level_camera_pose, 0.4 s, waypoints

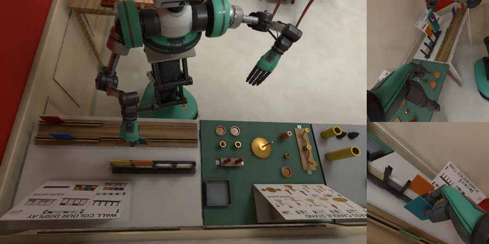R -127 888 240, -1 100 -2, -1 -2 -100, 1, tips 15 38 124, 23 54 125, 6 53 126, -10 43 56, -22 42 51. L 429 776 556, -1 100 0, 64 1 77, 90, tips 15 6 125, 21 -99 125, 4 -99 125, -12 -100 122, -28 -100 105. Base. Camera 1083, 10 93 35, 99 -10 0
R468722310499600498499498400001t500500500i500500500m500500500r500500500l500500500 L607694389499600500564501577090t500500500i500500500m500500500r500500500l500500500 B500500500

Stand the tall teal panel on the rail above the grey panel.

R501717293499600498500498400000t501517494i499492497m500491495r500499500
